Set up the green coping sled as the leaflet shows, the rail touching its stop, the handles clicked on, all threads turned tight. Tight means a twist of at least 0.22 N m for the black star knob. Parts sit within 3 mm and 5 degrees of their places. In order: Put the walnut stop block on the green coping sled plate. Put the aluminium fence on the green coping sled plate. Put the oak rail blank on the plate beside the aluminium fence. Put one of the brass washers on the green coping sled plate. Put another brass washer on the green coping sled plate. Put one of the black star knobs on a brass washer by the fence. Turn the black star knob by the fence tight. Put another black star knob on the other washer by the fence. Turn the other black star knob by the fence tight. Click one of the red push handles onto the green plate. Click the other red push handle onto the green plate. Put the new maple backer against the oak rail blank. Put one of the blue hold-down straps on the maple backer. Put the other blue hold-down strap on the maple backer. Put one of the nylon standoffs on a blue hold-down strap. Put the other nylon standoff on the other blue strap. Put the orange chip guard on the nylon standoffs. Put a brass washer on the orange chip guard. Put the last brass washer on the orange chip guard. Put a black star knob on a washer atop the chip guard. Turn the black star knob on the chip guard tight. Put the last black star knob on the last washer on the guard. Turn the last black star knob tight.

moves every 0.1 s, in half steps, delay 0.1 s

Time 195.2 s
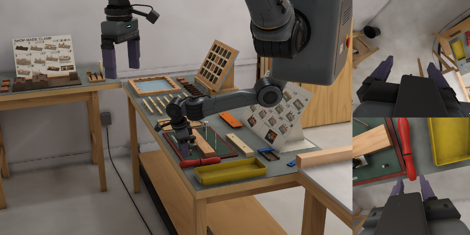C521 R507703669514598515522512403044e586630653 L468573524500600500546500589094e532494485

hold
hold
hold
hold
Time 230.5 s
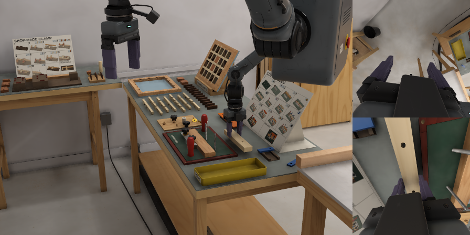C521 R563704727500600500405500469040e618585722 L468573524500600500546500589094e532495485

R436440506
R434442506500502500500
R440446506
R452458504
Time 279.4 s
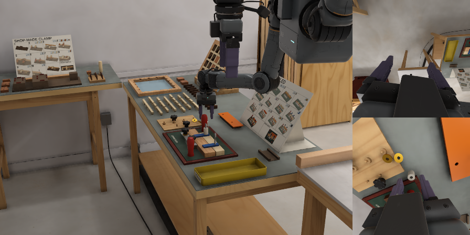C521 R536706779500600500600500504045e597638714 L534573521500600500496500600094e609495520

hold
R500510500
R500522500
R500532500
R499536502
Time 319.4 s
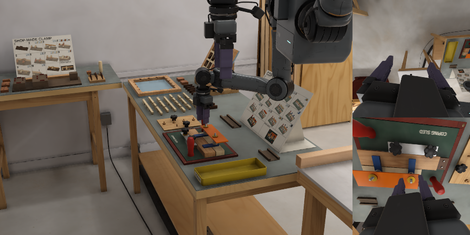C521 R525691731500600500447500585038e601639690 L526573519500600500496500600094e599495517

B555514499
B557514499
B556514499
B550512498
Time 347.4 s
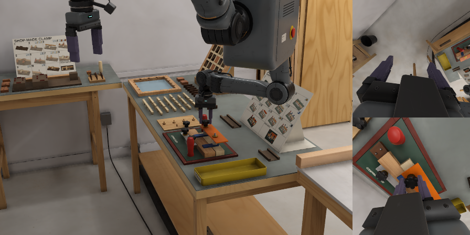C521 R533694734500600500595500468034e606639681 L436573568500600500547500588094e501495529

R498498498500604500500
R498498498500604500500
R498498498500602500500
R498498498500604500500
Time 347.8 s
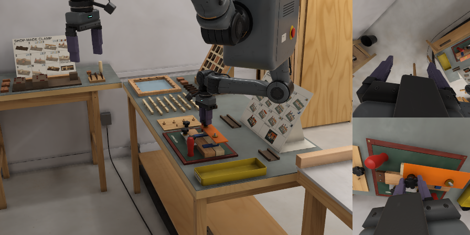C521 R533694734500600500543500410034e606639686 L436573568500600500547500588094e501495529

R496498498500604500500
R496498498500604500500e498500524
R496498500500604500500
R498498500500604500500
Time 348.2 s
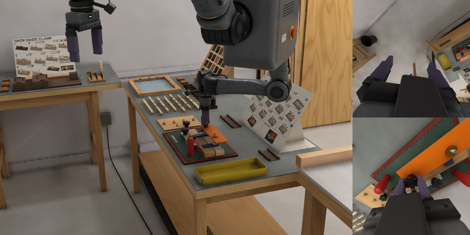C521 R533694733500600500464500407034e605639691 L436573568500600500547500588094e501495529

R498498500500602500500
R498498500500600500500
R498498500500594500513
R498498500500560500500
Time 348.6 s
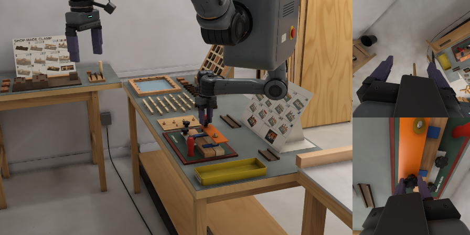C521 R533694733500600500409500458034e604639698 L436573568500600500547500588094e501495529

R498498500500522500500
hold
hold
R500500500500500498500
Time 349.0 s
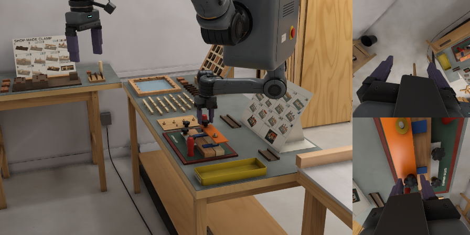C521 R533694733500600500406500467047e604638699 L436573568500600500547500588094e501495529

hold
hold
hold
R500500500500456500500
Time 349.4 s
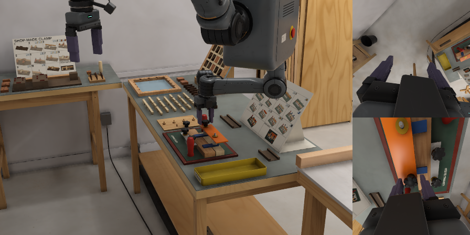C521 R532694733501600500406500467047e604638700 L436573568500600500547500588094e501495529

R500500500500410500500
R500500498500396500500
R500500500500396500500
R500500500500396502500
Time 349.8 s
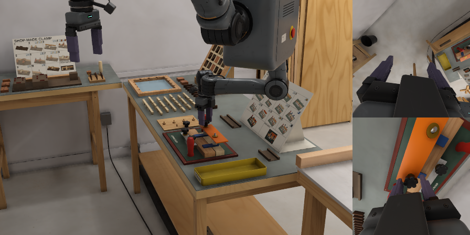C521 R532694733501600500453500412047e605639694 L436573568500600500547500588094e501495529

R500500500500396502500
R502500500500396500500
R500498502500396500500
R500500500500396500500
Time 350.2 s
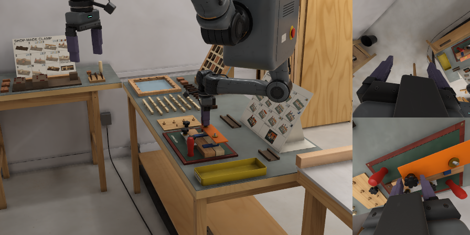C521 R533694734500600500531500405047e606639687 L436573568500600500547500588094e501495529

R500500498500396500500
R500500500500396500500
R500500502500396500500
R500500500500398500500
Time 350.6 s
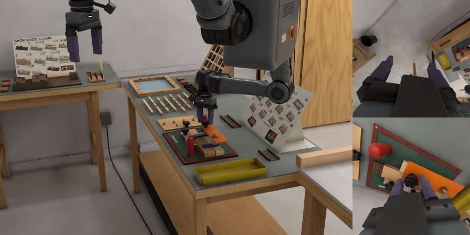C521 R532694733500600500590500457047e606639683 L436573568500600500547500588094e501495529

R500500500498398500500
R500500500498396500500
R500500500500396500500
R500500500500396500500
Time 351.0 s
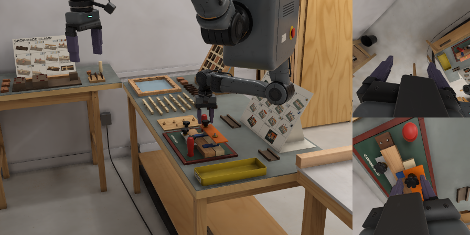C521 R532694733500600500594500535047e604639678 L436573568500600500547500588094e501495529

R500500500500396500500
R500500500500396500500
R502500500500398500500
R500500500500398500500
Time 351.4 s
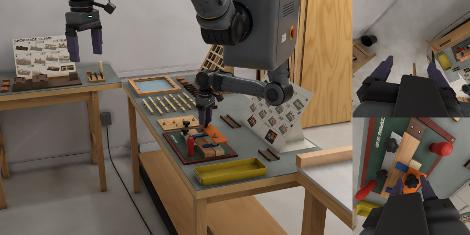C521 R533694733500600500540500592047e602639675 L436573568500600500547500588094e501495529

R500500500500396500500
R500500500500396498500
R500500500500396498500
R500500500500398500500e468500494
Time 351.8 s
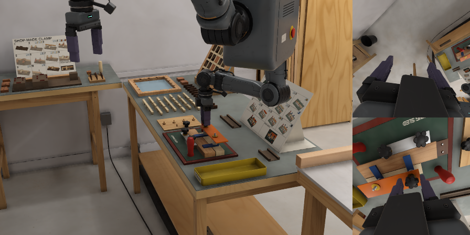C521 R533694733501600500462500592047e598639674 L436573568500600500547500588094e501495529

R498500500498408500460
R498500500498442500460
R500500500500478500460
hold
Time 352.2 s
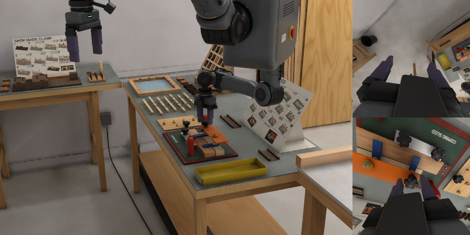C521 R532694733500600500424500565040e593639673 L436573568500600500547500588094e501495529

R500500502500500500460
hold
hold
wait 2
R500500502500544500500
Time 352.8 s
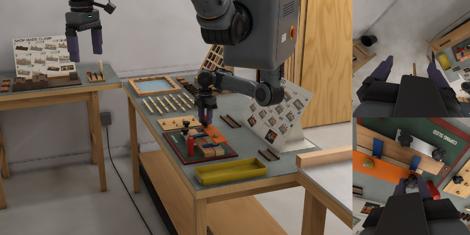C521 R532694733500600500424500565034e593639673 L436573568500600500547500588094e501495529

R500500502500588500500
R500500500500604500500
R500500500500604500500
R500498500500602500500
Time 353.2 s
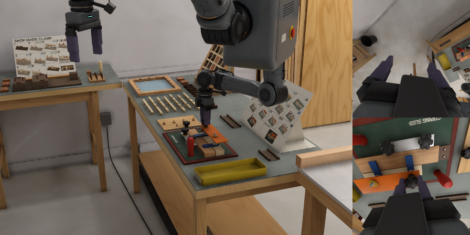C521 R532694733500600500487500599034e598639674 L436573568500600500547500588094e501495529

R500498500500602500500
R500498500500602500500
R500498498500602500500
R500498498502604500500
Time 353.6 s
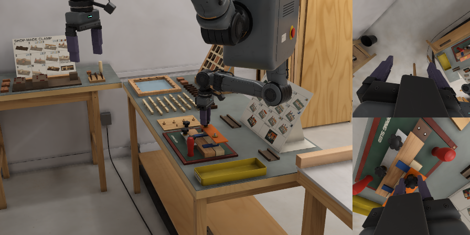C521 R532694734500600500562500579034e602639676 L436573568500600500547500588094e501495529

R500498498500602500500
R500498498500602500500
R500498496500602500500
R498498496500602500500
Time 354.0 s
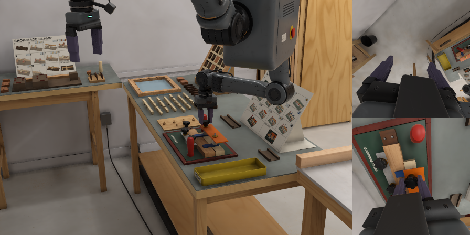C521 R533694734500600500599500511034e605639679 L436573568500600500547500588094e501495529

R498498496500602500500
R498498496500604500500
R498498496500602500500
R496498496500602500500
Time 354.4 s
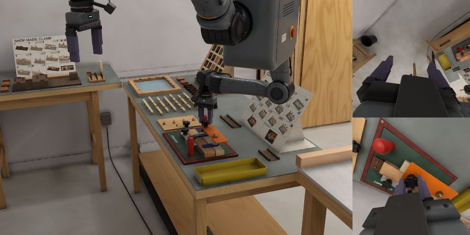C521 R533694734500600500577500437034e606639683 L436573568500600500547500588094e501495529

R496498498500602500500
R496498498500602500500
R496498498500602500500
R496498498502602500500
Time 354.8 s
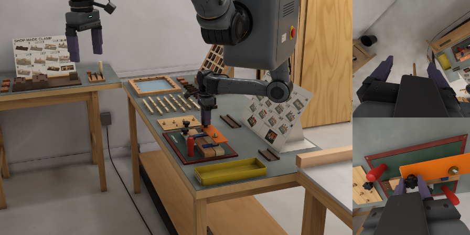C521 R533694733500600500509500400034e606639688 L436573568500600500547500588094e501495529

R496498498502602500500
R496498500502602500500
R496498500502602500500
R496498500502600500500
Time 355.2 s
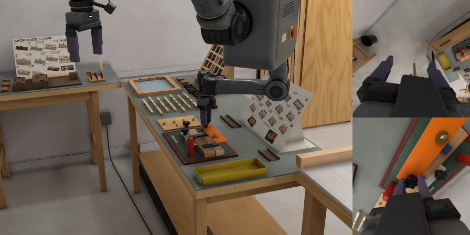C521 R533694733500600499435500424034e605639694 L436573568500600500547500588094e501495529

R496498500502592500513
R496498502500558500500
R496498502500522500500
hold
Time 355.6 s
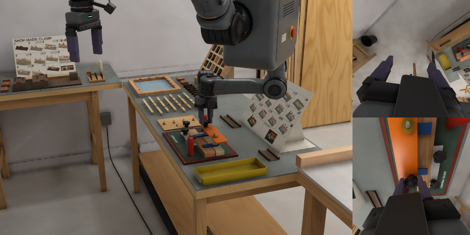C521 R533694733500600500408500461041e604638698 L436573568500600500547500588094e501495529

hold
hold
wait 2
R500500500500456498500
R500500500500410498500
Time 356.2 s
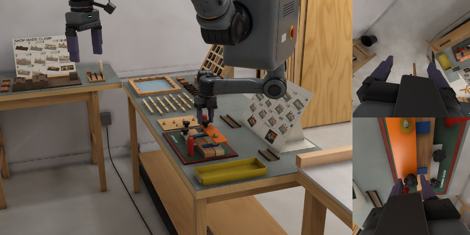C521 R532694733500600500410500456047e604638698 L436573568500600500547500588094e501495529

R500500500500396500500
R500500498500396502500
R500498498500396502500
R500500500500396500500
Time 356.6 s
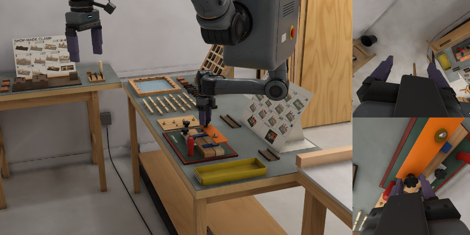C521 R532694733500600500468500405047e605639691 L436573568500600500547500588094e501495529

R500500502500396500500
R500500500500396500500
R502500500500396500500
R502500500500398500500
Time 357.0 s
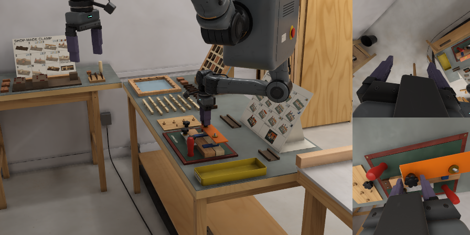C521 R532694733501600500547500412047e606639686 L436573568500600500547500588094e501495529

R500500500500398500500
R498500500500396500500
R500500500498396500500
R500500500498396500500
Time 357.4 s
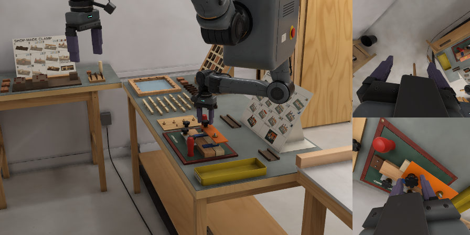C521 R532694733500600500596500472047e606639681 L436573568500600500547500588094e501495529

R500500500500396500500
R500500500500396500500
R500500500500398500500
R500500500500396500500
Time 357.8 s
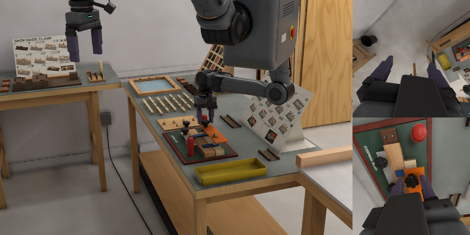C521 R533694733500600500586500550047e604639678 L436573568500600500547500588094e501495529

R500500500500396500500
R500500500500396500500e476500484
R500500500498396500500
R500500500498398498500
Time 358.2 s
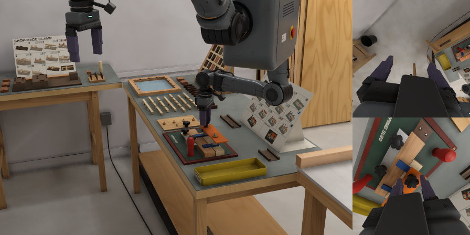C521 R533694733500600500523500597047e599639674 L436573568500600500547500588094e501494529

R500500500500398500500
R500500500500396500500
R500500500500398500500
R500498500500408500460
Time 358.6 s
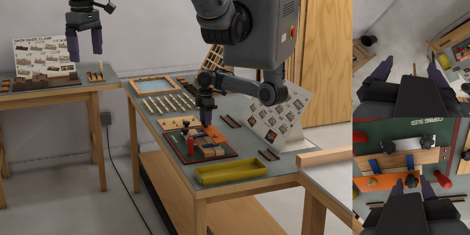C521 R532694733500600500447500585047e595639674 L436573568500600500547500588094e501495529

R500500500500442500460
R500500500500478500460
hold
R500500500
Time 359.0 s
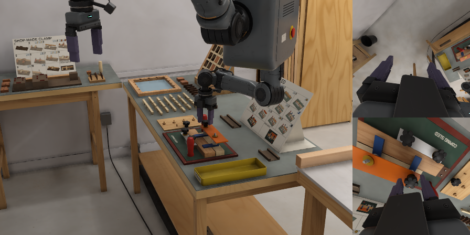C521 R533694733500600500420500560038e593639673 L436573568500600500547500588094e501495529

R500500500500500500465
hold
hold
hold
R500500500500546500500
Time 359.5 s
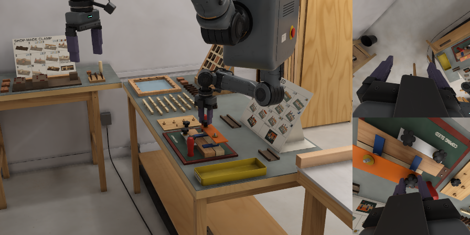C521 R533694733500600500420500560034e593639673 L436573568500600500547500588094e501494529

R500500500500592500500
R500500500500606500500
R500500500500604500500
R500500500500604500500
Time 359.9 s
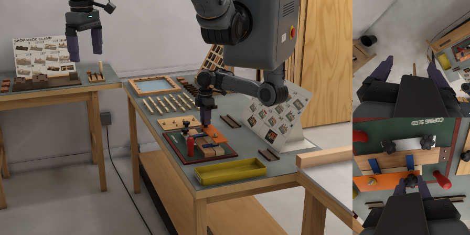C521 R533694733500600500482500598034e598639674 L436573568500600500547500588094e501494529

R500500500500606500500
R500500500500606500500
R500500500500604500500
R500500498500604500500
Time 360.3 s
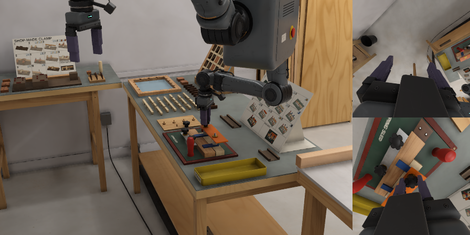C521 R533694734500600500559500581034e602639676 L436573568500600500547500588094e501494529

R500500498500606500500
R498500498500606500500
R498500498500604500500
R498500498500604500500
